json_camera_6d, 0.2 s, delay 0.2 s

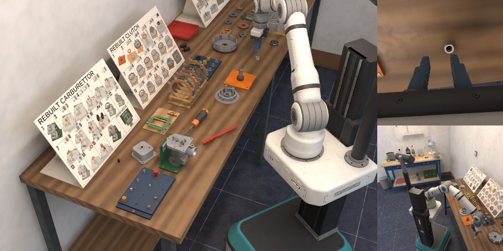R 330 -372 2250, 0 75 66, 46 -58 67, 30. Base. Camera 2119, 0 -75 -66
{"arm": {"position": [0.330, -0.372, 2.250], "rotation": [-0.886, -0.307, 0.347, 0.464, -0.583, 0.667], "gripper": 0.030}, "base": [0.000, 0.000, 0.000]}

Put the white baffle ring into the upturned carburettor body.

{"arm": {"position": [0.346, -0.367, 2.295], "rotation": [-0.882, -0.315, 0.350, 0.471, -0.586, 0.659], "gripper": 0.030}, "base": [0.000, 0.000, 0.000]}
